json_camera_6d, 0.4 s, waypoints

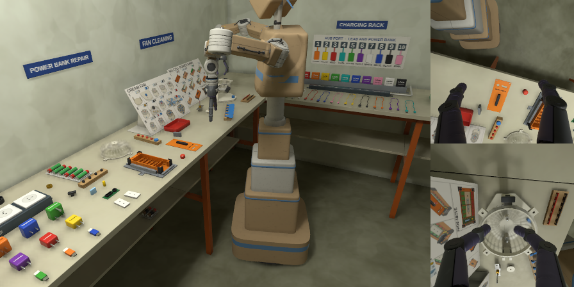R 44 -534 2252, 4 89 45, 90 16 -41, 42, tips 0 -29 146, 0 29 147. L -9 -150 1474, 3 89 45, -16 45 -88, 126, tips 0 75 146, 0 -74 147. Base. Camera 1587, -4 -89 -46
{"right": {"position": [0.044, -0.534, 2.252], "rotation": [0.439, -0.421, 0.794, 0.898, 0.165, -0.409], "gripper": 0.042, "thumb": [0.000, -0.029, 0.146], "index": [0.000, 0.029, 0.147]}, "left": {"position": [-0.009, -0.150, 1.474], "rotation": [0.986, 0.043, -0.158, -0.160, 0.453, -0.877], "gripper": 0.126, "thumb": [0.000, 0.075, 0.146], "index": [0.000, -0.074, 0.147]}, "base": [0.000, 0.000, 0.000]}

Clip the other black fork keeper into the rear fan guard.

{"right": {"position": [0.042, -0.535, 2.246], "rotation": [0.438, -0.425, 0.792, 0.898, 0.166, -0.408], "gripper": 0.042, "thumb": [0.000, -0.030, 0.146], "index": [0.000, 0.029, 0.146]}, "left": {"position": [-0.010, -0.147, 1.471], "rotation": [0.987, 0.043, -0.158, -0.160, 0.458, -0.875], "gripper": 0.126, "thumb": [0.000, 0.075, 0.146], "index": [0.000, -0.074, 0.147]}, "base": [0.005, 0.077, 0.114]}
